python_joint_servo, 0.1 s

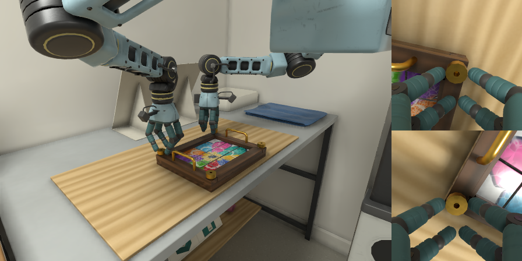R joints 38 28 -61 96 -134 92 115, 434 -110 56, 0 0 -100, -49 87 0, 25, tips 19 -21 131, 19 21 131, -19 10 128, -19 -9 127. L joints 66 33 -97 98 -113 74 82, 422 101 57, 0 0 -100, 98 21 0, 25, tips 18 20 131, 19 -21 131, -19 -9 128, -19 10 128. Torso joints 787. Base. Camera -76 490 332, 65 -68 -34, -72 -69 -1
right.servo_j([0.660, 0.496, -1.056, 1.668, -2.339, 1.612, 2.002])
right.gripper.move(0.025)
right.move_thumb(0.019, -0.021, 0.131)
right.move_index(0.019, 0.021, 0.131)
right.move_middle(-0.019, 0.010, 0.128)
right.move_ring(-0.019, -0.009, 0.127)
left.servo_j([1.158, 0.579, -1.692, 1.709, -1.978, 1.286, 1.424])
left.gripper.move(0.025)
left.move_thumb(0.018, 0.020, 0.131)
left.move_index(0.019, -0.021, 0.131)
left.move_middle(-0.019, -0.009, 0.128)
left.move_ring(-0.019, 0.010, 0.128)
torso.move(0.787)
base.move(0.000, 0.000, 0.000)

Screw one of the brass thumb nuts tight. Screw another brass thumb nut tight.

right.servo_j([0.740, 0.525, -1.178, 1.693, -2.271, 1.566, 1.455])
right.gripper.move(0.024)
right.move_thumb(0.019, -0.020, 0.131)
right.move_index(0.019, 0.020, 0.130)
right.move_middle(-0.019, 0.015, 0.129)
right.move_ring(-0.019, -0.015, 0.128)
left.servo_j([1.102, 0.587, -1.613, 1.680, -2.005, 1.322, 1.990])
left.move_thumb(0.018, 0.019, 0.131)
left.move_index(0.019, -0.020, 0.131)
left.move_middle(-0.019, -0.016, 0.130)
left.move_ring(-0.019, 0.016, 0.130)
